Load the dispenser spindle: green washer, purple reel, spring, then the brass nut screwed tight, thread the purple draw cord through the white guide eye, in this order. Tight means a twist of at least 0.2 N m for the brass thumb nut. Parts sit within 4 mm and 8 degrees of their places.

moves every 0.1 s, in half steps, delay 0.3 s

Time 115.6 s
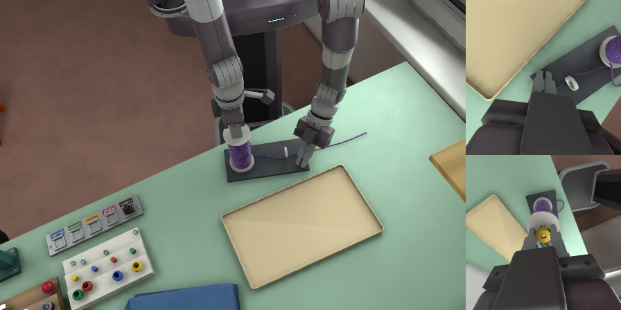C560 R476727396501600499502501600029e462608425 L520770393466581452418500557005e538654427

R498500501503540501500
hold
hold
R498500501501500502510
R498500501501500502509
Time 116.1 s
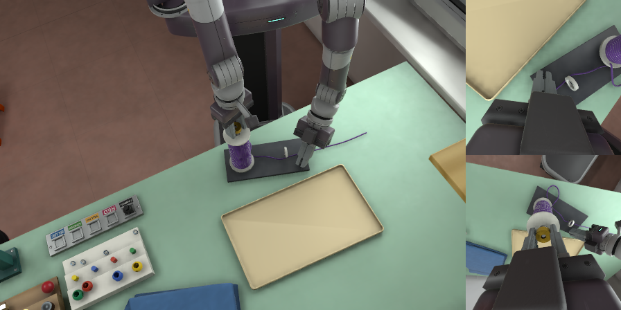C560 R476727396500600499573500569029e463608425 L520770393466581452418500557005e538654427

hold
hold
R501500502502492499500
R501500502502454499500
R500498500499414498500
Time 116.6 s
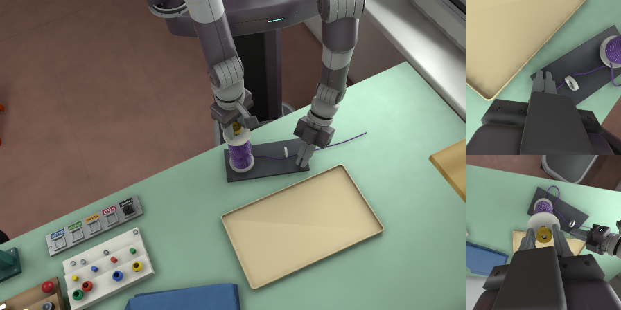C560 R476728396500600500573501568038e463609425 L520770393467581452418500557005e538654427

R502498499499396498500
R501500502500394500500
R501500502500392500500
R500498500500392500500
R500498500500394500500
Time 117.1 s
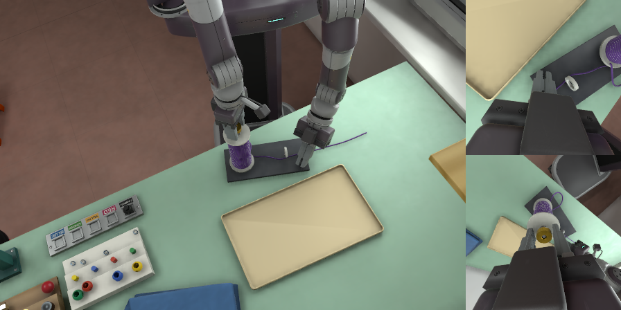C560 R476728396500600500528500596038e463609425 L520770393467581452418500557005e538654427

R500500500502392499500
R500500500502392499500
R500498500500392500500
R501498502500394500500
R501500502502394499500
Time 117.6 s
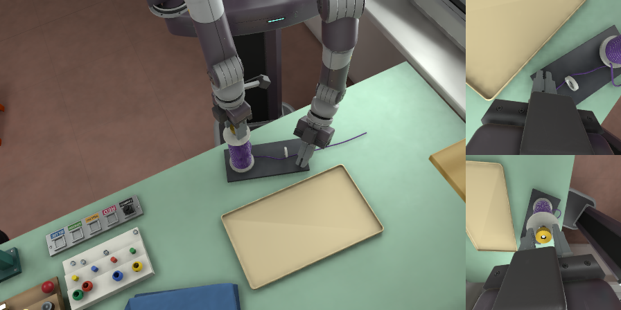C560 R476728396500600500426500567038e463609425 L520770393467581452418500557005e538654427

R502500499502394499500
R502500499499394498500
R501498502499390498500
R499498503500392500500
R500500500500392500500
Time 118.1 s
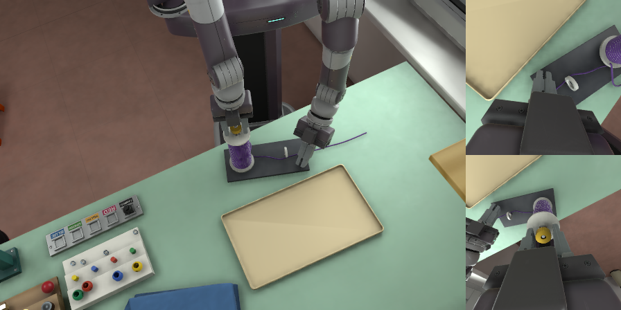C560 R476728396500600500401500483038e463609425 L520770393467581452418500557005e538654427

R500500500500392500500
R500498500500392500500
R500498500500392500500
R502500499500390500500
R500500500500394500500
